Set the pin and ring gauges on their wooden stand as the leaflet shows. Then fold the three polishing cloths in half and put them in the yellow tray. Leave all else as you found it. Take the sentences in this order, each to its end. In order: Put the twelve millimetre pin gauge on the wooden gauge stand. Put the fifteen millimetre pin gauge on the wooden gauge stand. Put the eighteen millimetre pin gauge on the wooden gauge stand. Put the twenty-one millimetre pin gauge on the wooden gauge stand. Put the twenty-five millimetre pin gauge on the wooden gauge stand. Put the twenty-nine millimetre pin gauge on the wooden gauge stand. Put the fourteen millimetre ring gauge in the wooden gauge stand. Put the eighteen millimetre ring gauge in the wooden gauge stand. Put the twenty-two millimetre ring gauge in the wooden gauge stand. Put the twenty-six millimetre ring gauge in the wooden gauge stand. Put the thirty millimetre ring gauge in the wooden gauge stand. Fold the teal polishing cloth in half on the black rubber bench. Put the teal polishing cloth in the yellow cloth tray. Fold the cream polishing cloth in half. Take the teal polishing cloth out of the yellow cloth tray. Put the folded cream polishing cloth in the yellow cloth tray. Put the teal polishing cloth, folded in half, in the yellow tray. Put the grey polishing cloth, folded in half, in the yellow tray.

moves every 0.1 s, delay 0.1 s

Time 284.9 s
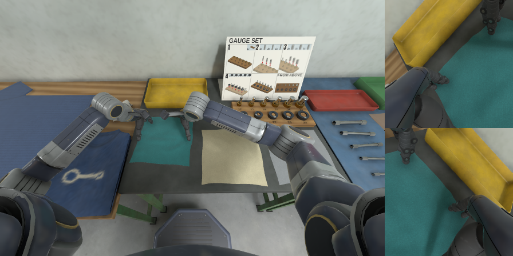C555 R494638345500599483478516596096t515490624i521600626m503611625r487603622l472601604e573597301 L447638346499599483474483405096t515510624i521401626m503391625r487397622l472398604e391599271 E500554

R500499488504502499500t500511500i500493499m500488500r500488500l500496502 L500498491504502500500t500489500i500506498m501512500r500511500l500506503
R500500489504502499500t500511500i500492499m500488500r500488500l500492503 L500500493504502500500i500506499m500512500r500511500l500508503
R499500490504502500500t500512500i500489500m500488500r500488500l500487503 L500501493504502500500i500510499m500512500r500511500l500509502
R500500489504503500500t500510500i500490500m500488500r500495500 L501501493504502499500t500497498i500510500m500512500r500510500l500508501
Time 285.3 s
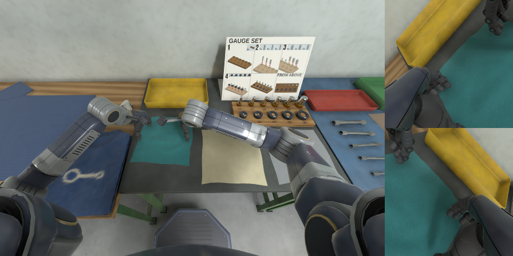C555 R493637342500599490481510598068t515506625i521587625m504590625r487586622l472591608e573598301 L447637344499599489471489405070t515496625i521412625m504411625r487412622l472409608e390600267 E500554

R500500488504503500500t500504500i500499500m500499500r500497500l500495500e500501499 L500500493504502499500t500491500i500505500m500505500r500505500l500506500
R500500489504502500500t500499500i500499500m500499500 L500500492504502500500t500497500m501500500r500504500l500504500
R500501490504502499500t500502500i500497500m500499500r500497500l500499500 L501500492504502500500t500492500i500506500m500502500
R500502490503502499500t501514498i500491499m500494499r500498500 L501501493504502500500t500497500i500502500
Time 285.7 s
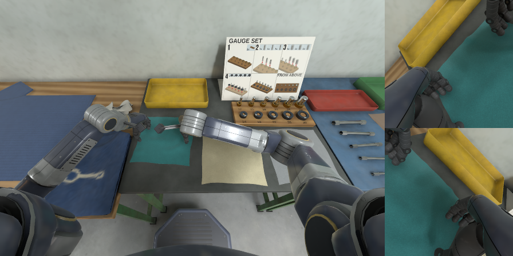C555 R493637338500600496485504599057t515511624i521582626m504584625r487582622l472583609e574599300 L446638342500600495468495405058t515491625i521419625m504418625r487419622l472417609e389603261 E500554

R500504493502501500500t500503500i500498500m500496500 L501505496502502500500t500496500
R500507496 L500507498t501491499i500503499m500503499
R501507499 L500507498t500498500i500499500m500501500
R501505500t500497500 L501505499
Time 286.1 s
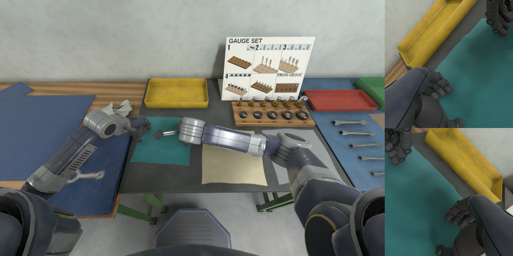C555 R493640335500600498486502599048t515516624i521578626m504580625r487580622l472582609e573601299 L446640340500600497466497406046t515483624i521423625m504421625r487420622l472418609e390605257 E500554

Ri500501500 L501502499
Lm500499500
Lt500501500
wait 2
R500501497 L501500498
R500502495
